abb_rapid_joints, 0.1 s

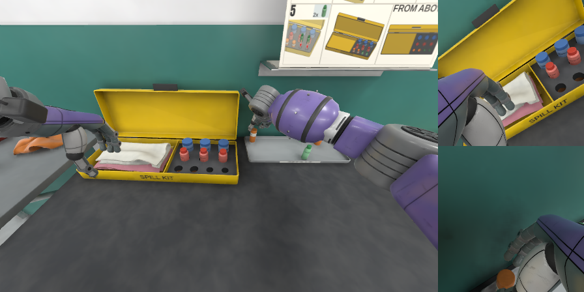R joints 115 26 -82 68 -140 75 -69, 750 -158 87, 37 26 -89, 58 -81 1, 39, tips 15 20 125, 24 74 125, 6 74 126, -10 40 66. L joints 129 79 -73 136 -103 85 -124, 434 252 192, 0 0 -100, -100 1 0, 60, tips 15 -9 124, 21 -84 125, 4 -84 125, -13 -85 121. Torso joints 339. Base. Head 0 38. Camera 197 0 412, 79 0 -62, 0 -100 0
T_ROB_R: MoveAbsJ [114.8,25.8,-81.8,68.4,-140.1,74.5,-69.3], vmax, fine, tool0;
T_ROB_R: g_MoveTo 39.4;
T_ROB_R: Set_thumb [14.8,19.7,124.6];
T_ROB_R: Set_index [23.9,74.0,125.4];
T_ROB_R: Set_middle [6.3,74.2,125.7];
T_ROB_R: Set_ring [-9.9,40.1,65.8];
T_ROB_L: MoveAbsJ [129.2,78.8,-72.6,136.0,-102.7,84.9,-123.8], vmax, fine, tool0;
T_ROB_L: g_MoveTo 59.8;
T_ROB_L: Set_thumb [15.0,-9.5,123.9];
T_ROB_L: Set_index [20.9,-84.2,125.3];
T_ROB_L: Set_middle [4.1,-84.4,125.4];
T_ROB_L: Set_ring [-12.7,-85.1,121.4];
Set_torso [339.2];
Set_base [0.0,0.0,0.0];
Set_head [-0.1,38.0];

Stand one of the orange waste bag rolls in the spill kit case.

T_ROB_R: MoveAbsJ [114.8,25.6,-81.9,68.0,-140.3,74.2,-69.3], vmax, fine, tool0;
T_ROB_R: g_MoveTo 39.1;
T_ROB_R: Set_thumb [14.9,20.3,124.6];
T_ROB_R: Set_index [23.8,74.2,125.4];
T_ROB_R: Set_middle [6.2,74.3,125.7];
T_ROB_R: Set_ring [-9.9,40.0,65.8];
T_ROB_L: g_MoveTo 60.0;
T_ROB_L: Set_thumb [15.1,-9.3,123.9];
T_ROB_L: Set_index [20.9,-84.3,125.3];
T_ROB_L: Set_middle [4.1,-84.5,125.4];
T_ROB_L: Set_ring [-12.7,-85.2,121.4];
